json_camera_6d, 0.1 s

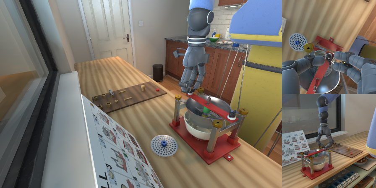R 208 -19 567, 6 87 49, 68 -40 61, 20, tips 0 -21 158, 15 21 160, -15 21 160. Base. Camera 455, -6 -87 -49
{"arm": {"position": [0.208, -0.019, 0.567], "rotation": [-0.729, -0.299, 0.616, 0.682, -0.395, 0.615], "gripper": 0.020, "thumb": [0.000, -0.021, 0.158], "index": [0.015, 0.021, 0.160], "middle": [-0.015, 0.021, 0.160]}, "base": [0.000, 0.000, 0.000]}

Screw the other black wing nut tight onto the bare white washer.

{"arm": {"position": [0.209, -0.012, 0.571], "rotation": [-0.789, -0.259, 0.557, 0.611, -0.423, 0.669], "gripper": 0.012, "thumb": [0.000, -0.018, 0.158], "index": [0.015, 0.016, 0.160], "middle": [-0.015, 0.016, 0.160]}, "base": [0.000, 0.000, 0.000]}
